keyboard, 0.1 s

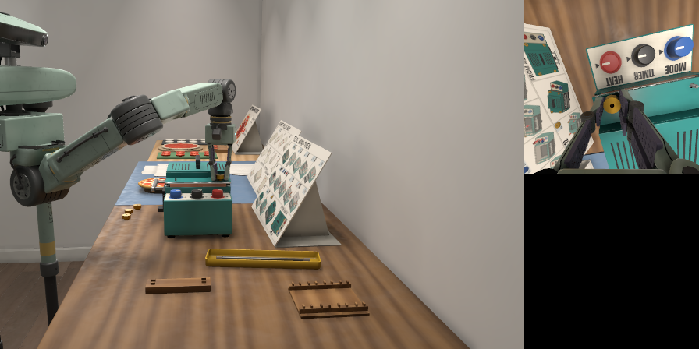R -119 300 1485, 0 100 0, -100 0 8, 24. Base. Camera 473, 0 20 98, 100 -2 0

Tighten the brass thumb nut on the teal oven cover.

> q13 z10
